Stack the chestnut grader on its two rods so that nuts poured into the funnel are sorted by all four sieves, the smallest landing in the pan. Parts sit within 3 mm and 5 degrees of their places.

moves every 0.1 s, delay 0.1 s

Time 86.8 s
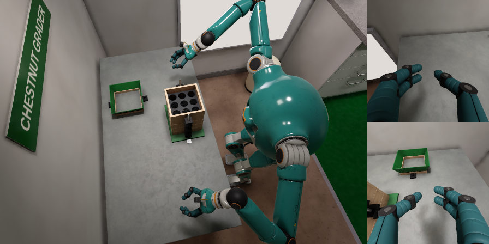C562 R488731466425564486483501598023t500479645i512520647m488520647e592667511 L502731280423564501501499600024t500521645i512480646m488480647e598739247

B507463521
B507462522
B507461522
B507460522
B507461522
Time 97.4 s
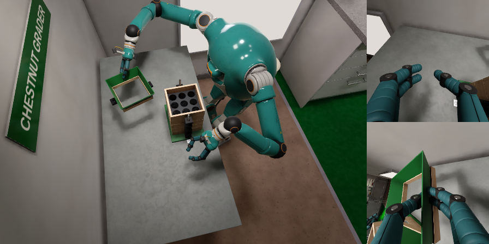C562 R421723438478558422458567561000t500491644i512504645m488508646e462705552 L509731332428563471462500593024t500521645i512480646m488480647e610739340

R490454491499481500500
R493456489499482500500
R498461486499482500500
R508469483499482500500
R519477480500482499500
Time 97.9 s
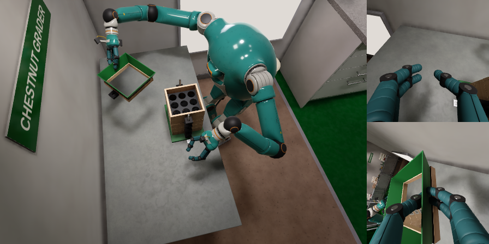C562 R417699433506557418439567543000t500491644i512504645m488508646e455700533 L509731332428564471462500593024t500521645i512480646m488480647e610739340

R528487478500483500500
R535495477499484500500
R538500476500485499500
R539501476500486499500
R541501476500486500500
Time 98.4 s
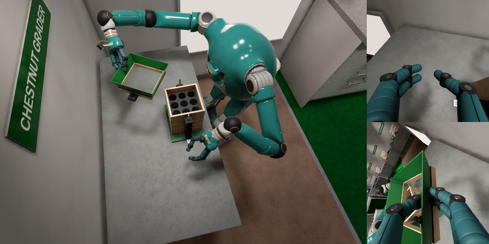C562 R434693421532557425429567521000t500491644i512504645m488508646e454697517 L509731332428564471462500593024t500521645i512480646m488480647e610739340

R542502476499485500500
R542502475499485499500t500527482i500483491
R543502475500485499500
R544501475500486499500
R544501475500486499500
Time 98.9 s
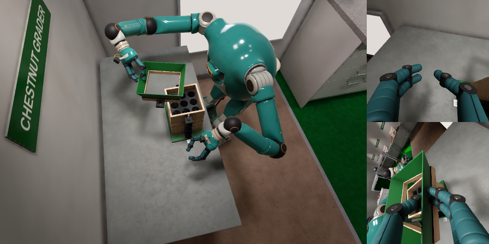C562 R457694407551557436426567501000t500492644i512504645m488508646e455698503 L509731332428564471462500593024t500521645i512480646m488480647e610739340

R541501477500486499500
R537501480500488499500
R528501485500491499500
R519500490500494500500
R509500496
